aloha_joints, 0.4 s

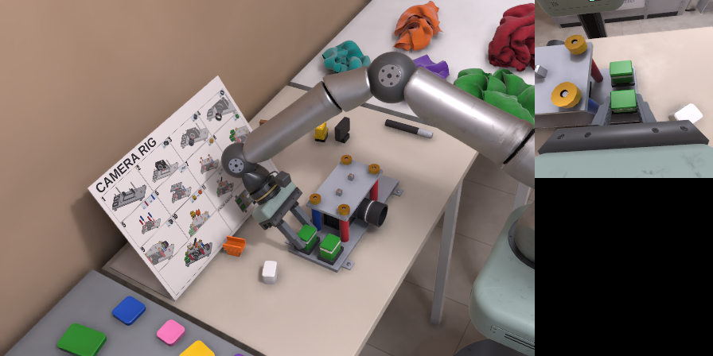R joints 5 66 42 71 -18 94 36, 501 194 40, -68 -1 -73, -1 100 0, 40. Torso joints 485. Base. Camera -24 941 1063, 47 -57 -68, -83 -55 -10
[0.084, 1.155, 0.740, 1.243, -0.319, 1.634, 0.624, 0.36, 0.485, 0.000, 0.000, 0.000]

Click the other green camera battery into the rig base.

[0.090, 1.138, 0.741, 1.261, -0.316, 1.621, 0.628, 0.27, 0.485, 0.000, 0.000, 0.000]
